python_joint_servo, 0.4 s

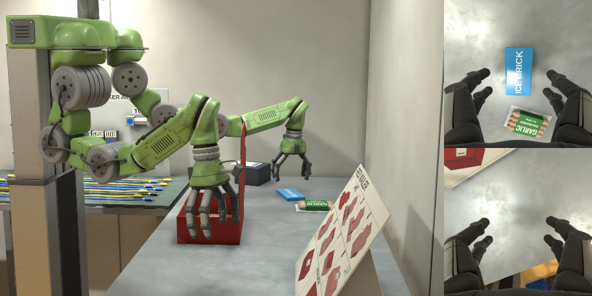R joints 25 -26 93 57 114 155 -156, 447 -367 151, 12 -6 -99, -42 -91 0, 96, tips 18 -56 146, 18 56 147, -18 56 147, -18 -56 147. L joints 23 41 26 38 122 132 -53, 603 459 81, -6 14 -99, 94 34 -1, 96, tips 18 56 147, 18 -55 147, -18 -55 147, -18 56 147. Torso joints 681. Base. Camera 624 -1525 531, -14 98 -17, 99 14 -1
right.servo_j([0.435, -0.457, 1.614, 0.997, 1.988, 2.705, -2.727])
right.gripper.move(0.096)
right.move_thumb(0.018, -0.056, 0.146)
right.move_index(0.018, 0.056, 0.147)
right.move_middle(-0.018, 0.056, 0.147)
right.move_ring(-0.018, -0.056, 0.147)
left.servo_j([0.398, 0.710, 0.460, 0.659, 2.136, 2.306, -0.933])
left.gripper.move(0.096)
left.move_thumb(0.018, 0.056, 0.147)
left.move_index(0.018, -0.055, 0.147)
left.move_middle(-0.018, -0.055, 0.147)
left.move_ring(-0.018, 0.056, 0.147)
torso.move(0.681)
base.move(0.000, 0.000, 0.000)

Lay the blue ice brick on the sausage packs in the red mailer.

right.servo_j([0.435, -0.458, 1.615, 0.997, 1.988, 2.705, -2.727])
right.move_ring(-0.018, -0.057, 0.147)
left.servo_j([0.398, 0.721, 0.313, 0.681, 2.259, 2.115, -0.795])
left.gripper.move(0.095)
left.move_index(0.018, -0.056, 0.147)
left.move_middle(-0.018, -0.056, 0.147)
